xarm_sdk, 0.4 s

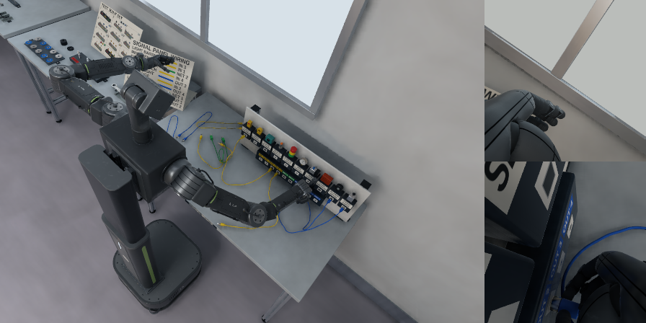R 614 -445 56, 56 57 -61, -5 -71 -71, 2, tips 13 30 89, 16 50 93, 5 38 54, -8 35 48, -18 35 44. L 508 402 386, 55 -79 -26, -82 -57 0, 81, tips 13 10 103, 18 -89 104, 3 -90 105, -11 -90 102, -24 -88 86. Base. Camera -328 -655 1390, 52 32 -79, 66 -74 13
right.set_servo_cartesian([613.6, -444.9, 55.7, -130.7, -21.3, -27.3])
right.set_gripper_position(18)
right.move_thumb(13.1, 29.5, 89.4)
right.move_index(15.8, 50.1, 92.5)
right.move_middle(5.4, 37.5, 54.3)
right.move_ring(-8.1, 35.5, 47.7)
right.move_little(-18.2, 34.7, 43.5)
left.set_servo_cartesian([507.7, 401.7, 385.5, 179.5, -74.9, -54.7])
left.set_gripper_position(850)
left.move_thumb(12.6, 10.4, 103.3)
left.move_index(17.7, -89.1, 104.2)
left.move_middle(3.3, -89.6, 105.2)
left.move_ring(-10.5, -90.1, 102.1)
left.move_little(-23.7, -87.9, 85.7)
base.move(0.0, 0.0, 0.0)

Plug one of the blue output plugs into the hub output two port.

right.set_servo_cartesian([612.7, -444.8, 56.5, -130.6, -21.4, -27.3])
right.set_gripper_position(124)
right.move_thumb(14.5, 22.7, 90.5)
right.move_index(14.4, 56.2, 91.2)
right.move_middle(5.5, 36.9, 61.3)
right.move_ring(-8.1, 33.6, 55.8)
right.move_little(-18.2, 33.3, 48.2)
left.set_servo_cartesian([507.0, 402.1, 385.7, 179.8, -75.0, -55.0])
base.move(-0.1, 0.0, 0.0)
